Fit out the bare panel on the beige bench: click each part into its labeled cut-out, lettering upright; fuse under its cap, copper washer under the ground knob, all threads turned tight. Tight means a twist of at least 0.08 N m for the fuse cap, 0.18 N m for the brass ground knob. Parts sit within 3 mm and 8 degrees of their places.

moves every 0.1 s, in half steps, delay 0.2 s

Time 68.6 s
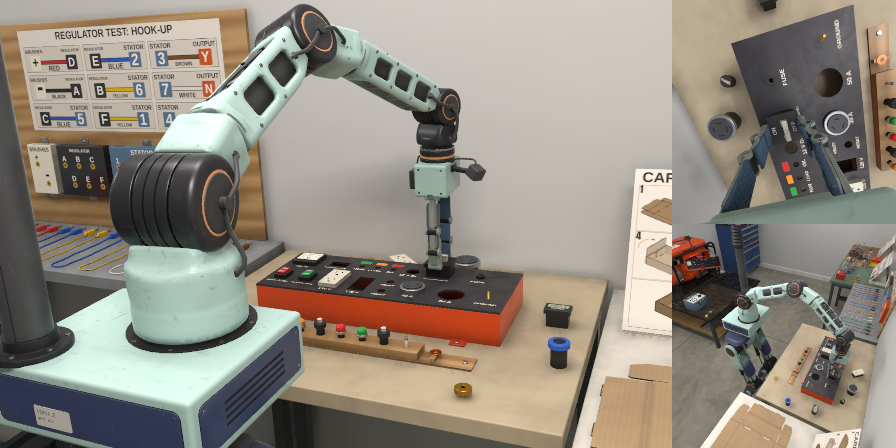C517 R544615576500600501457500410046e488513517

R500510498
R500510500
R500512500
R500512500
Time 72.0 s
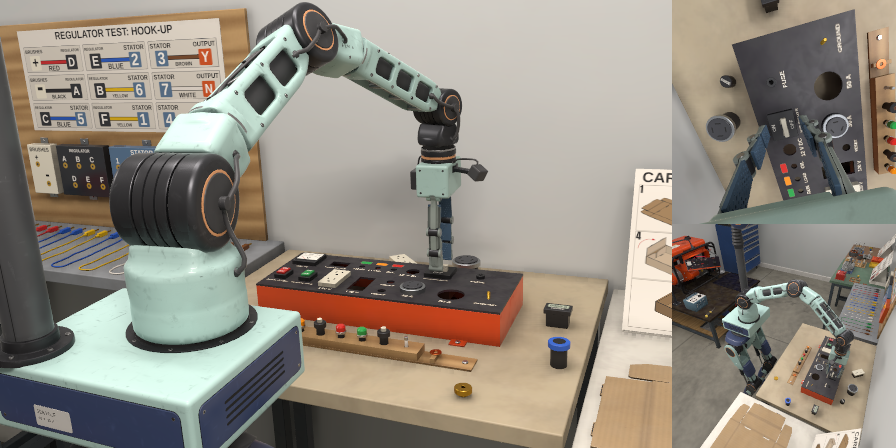C517 R544614574500600501461500408053e488511516

R562502395500428500500
R560506395498428500500
R562508393498428500500
R562508393500428502500
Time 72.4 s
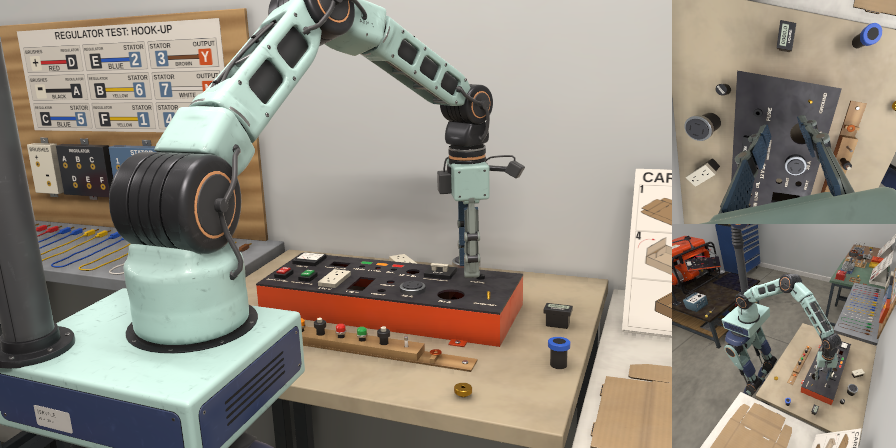C517 R556612554500600501506501400050e496501506

R560506393500428502500
R560508393498428500500
R560508397498428498500
R552512409500438500500
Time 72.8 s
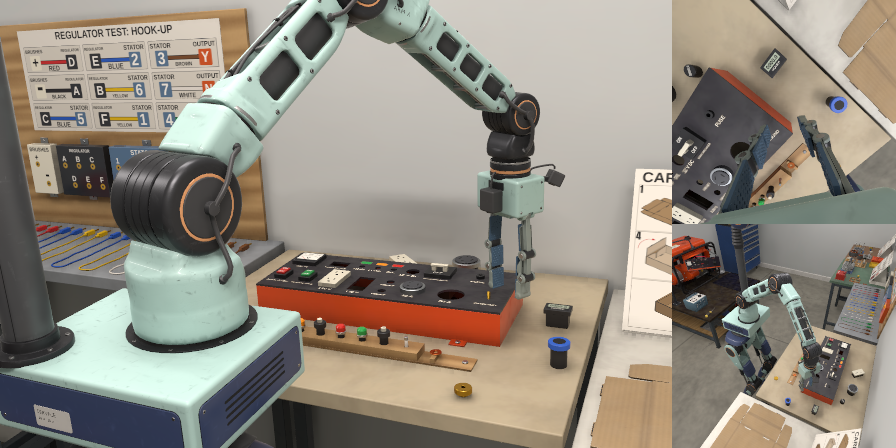C517 R569614530499600501557501418050e507495492

R542516427500450500500
R525522457498470500500
R510524480498486500500
R502518496
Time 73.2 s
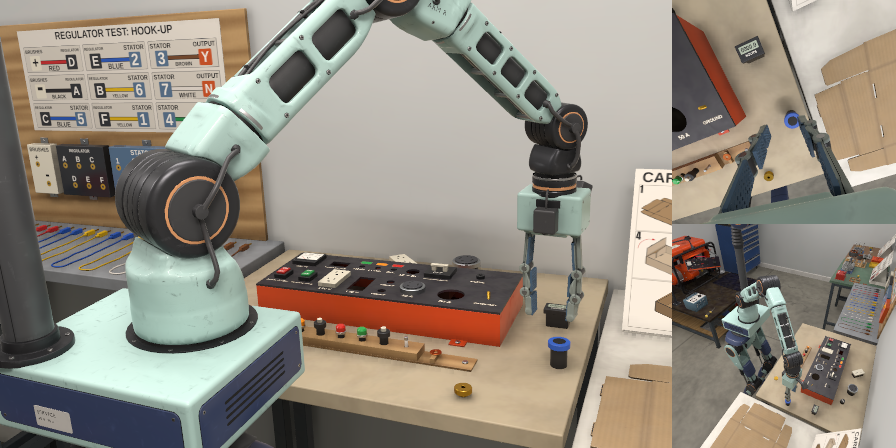C517 R580616511500600501588501452050e517494480

R502510498
R500504500500500500500
hold
R500500500
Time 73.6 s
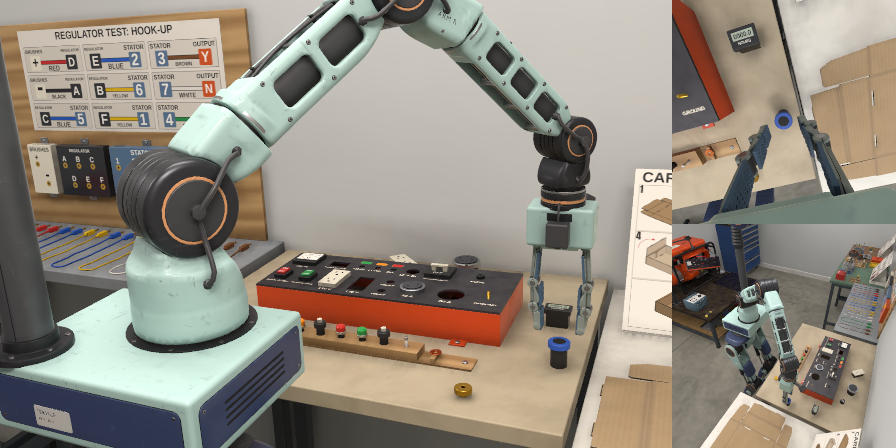C517 R581620508500600501591500458050e519497480

hold
R500502500
R500516502
R500530504
R500530502
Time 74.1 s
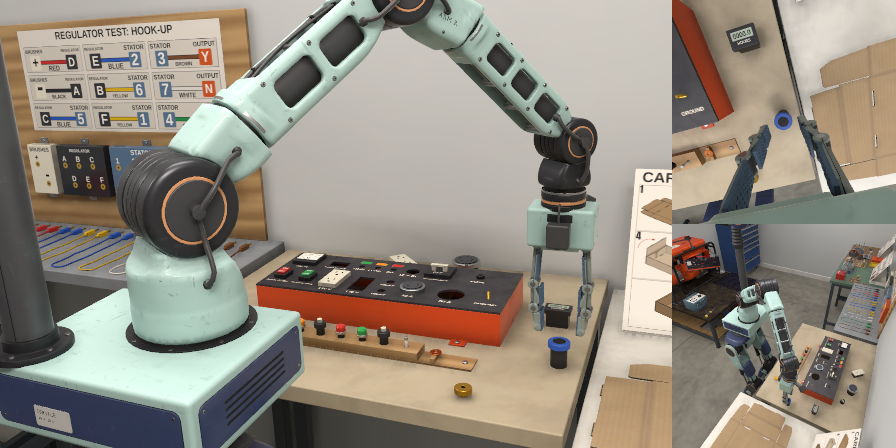C517 R581621508500600501591500458050e519497480

R502520502
R500514500
R500510500500500500471
hold
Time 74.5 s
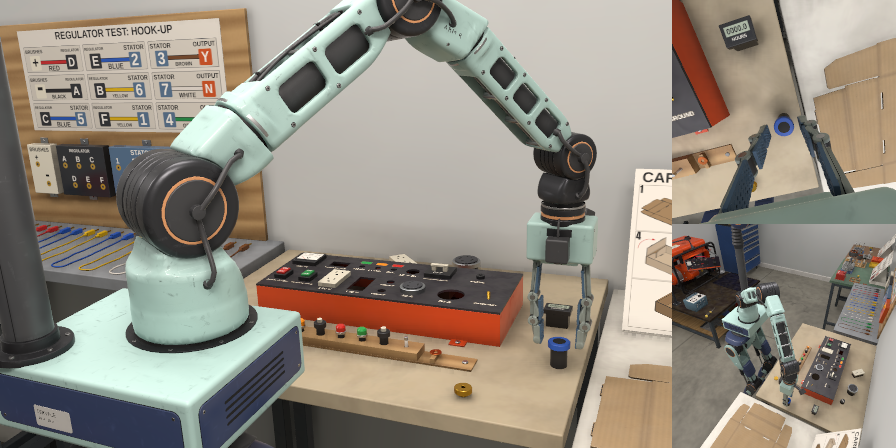C517 R581627509500600501591501458050e521500481

hold
hold
hold
hold
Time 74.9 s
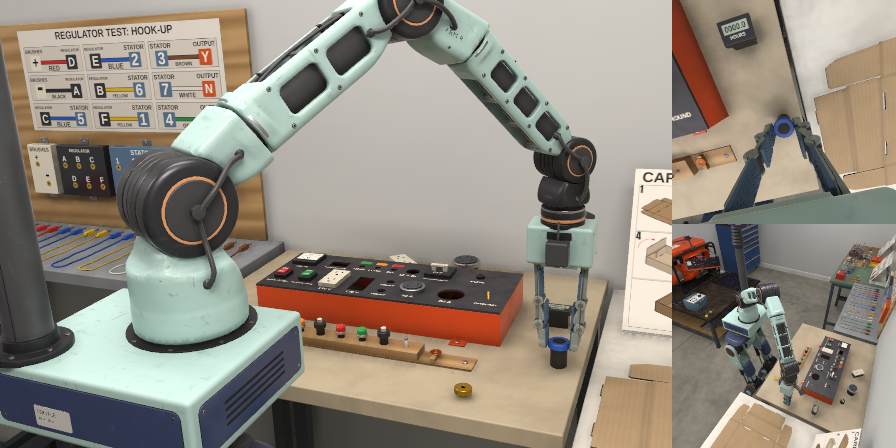C517 R581627509500600500591501458033e521501481

R500496500
R498476502
R494454508500504500500
R483432524500514500500
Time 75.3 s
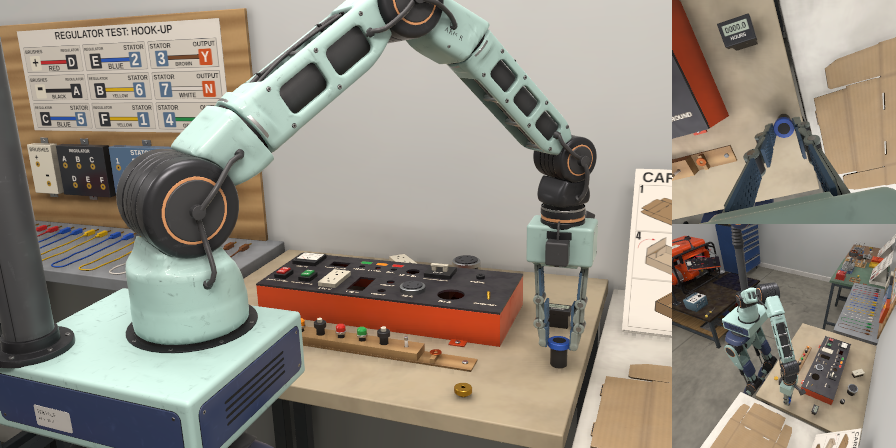C517 R581627509500600501591501458032e521501481

R469422543500522500500
R453430567500532500500
R440450583500542500500
R436470591498546500500
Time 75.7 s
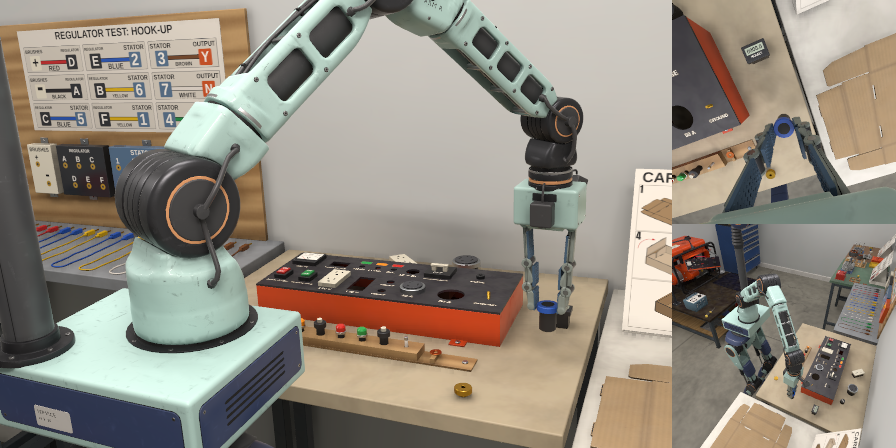C517 R578614514500600501586500449032e515493481

R436480593500548500500
R432488593500550502500
R432490595500550500500
R434490595500548500500
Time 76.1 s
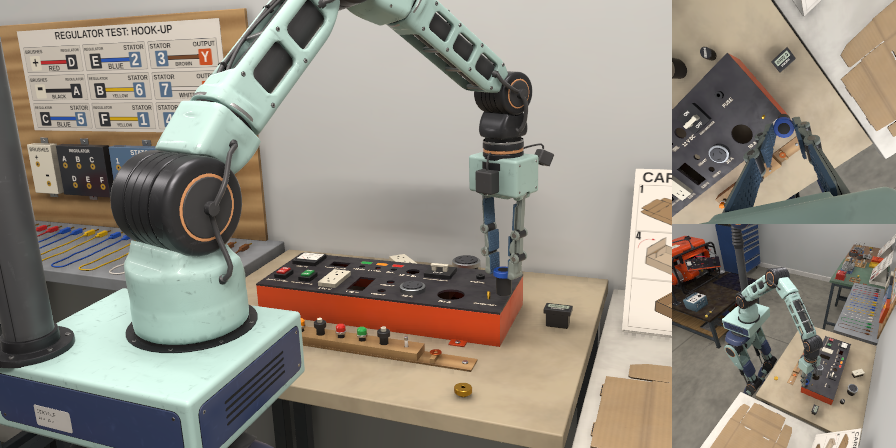C517 R563605535500600501561500421032e503490491

R434488595502548500500
R434490593502548500500e451522547
R432490593502550500500
R432494593500550500500
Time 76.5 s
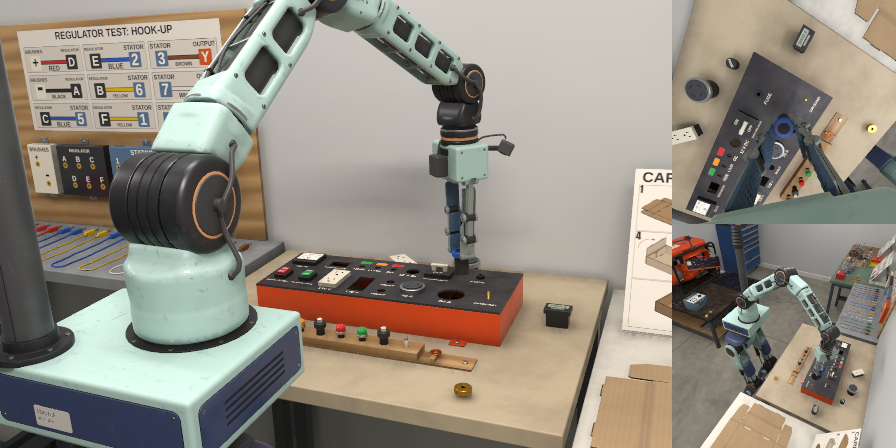C517 R549603556500600500528500404032e493493501

R436500589500546500500
R446514575502538500500
R463528553502528500500
R479530528502516500500
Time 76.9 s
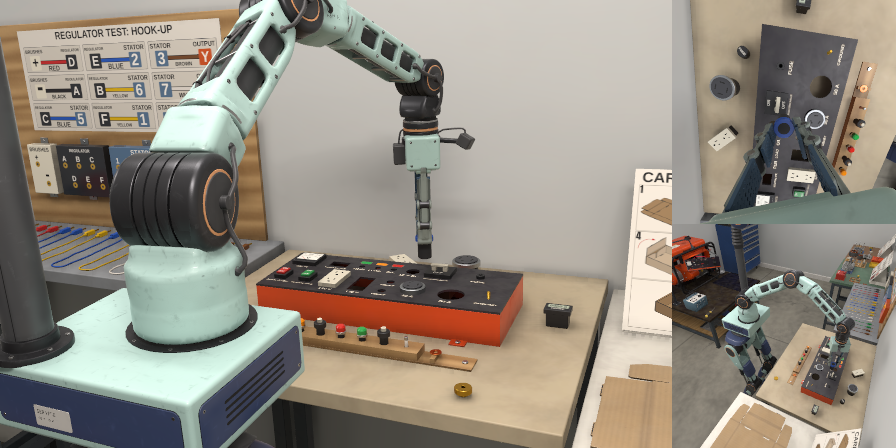C517 R535602576499600500493500400032e484501511

R494526512502506500500
R500516502
R502510500
hold
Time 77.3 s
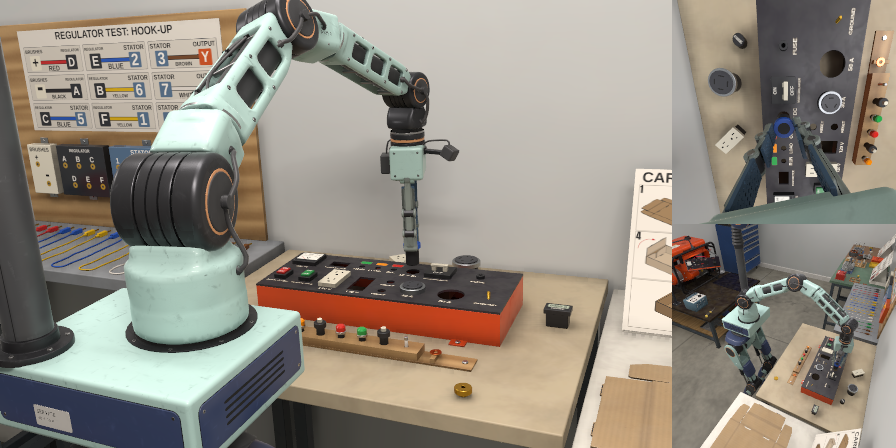C517 R531608581499600501483501402032e482507516

hold
hold
R498502498
R498506498
R498510500
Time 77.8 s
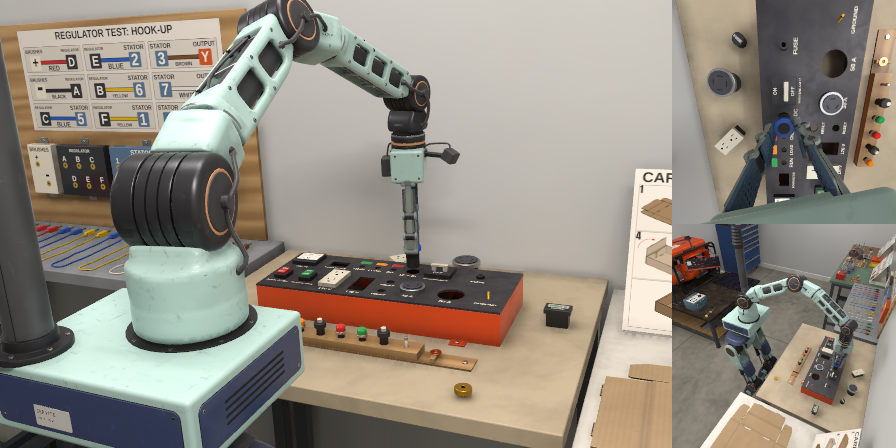C517 R531609581499600501483501401032e482507516

R500512500
R500512500
R500512500
R500512500
